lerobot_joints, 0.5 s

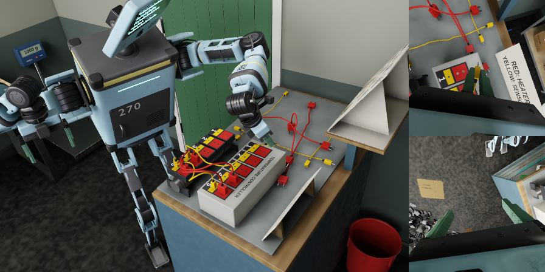R joints 138 78 -81 125 -63 115 -126, 321 -367 310, 0 0 -100, 0 100 0, 110. L joints 128 31 -110 86 83 -98 -51, 573 272 174, 11 45 -88, 97 -22 1, 12. Torso joints 450. Base. Camera 1303 -342 936, -71 36 -60, 52 85 -11
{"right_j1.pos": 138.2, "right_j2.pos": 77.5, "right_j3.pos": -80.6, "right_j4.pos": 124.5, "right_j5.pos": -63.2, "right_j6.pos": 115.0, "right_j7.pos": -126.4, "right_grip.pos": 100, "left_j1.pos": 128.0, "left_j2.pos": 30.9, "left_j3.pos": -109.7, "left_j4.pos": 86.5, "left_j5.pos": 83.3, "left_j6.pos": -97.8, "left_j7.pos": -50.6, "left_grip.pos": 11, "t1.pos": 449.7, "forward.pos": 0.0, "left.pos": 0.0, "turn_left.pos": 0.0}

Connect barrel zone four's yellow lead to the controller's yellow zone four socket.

{"right_j1.pos": 138.1, "right_j2.pos": 77.5, "right_j3.pos": -80.6, "right_j4.pos": 124.5, "right_j5.pos": -63.3, "right_j6.pos": 114.9, "right_j7.pos": -126.4, "right_grip.pos": 100, "left_j1.pos": 124.1, "left_j2.pos": 35.0, "left_j3.pos": -97.6, "left_j4.pos": 82.3, "left_j5.pos": 101.8, "left_j6.pos": -89.1, "left_j7.pos": -43.1, "left_grip.pos": 0, "t1.pos": 449.8, "forward.pos": 0.0, "left.pos": 0.0, "turn_left.pos": 0.0}
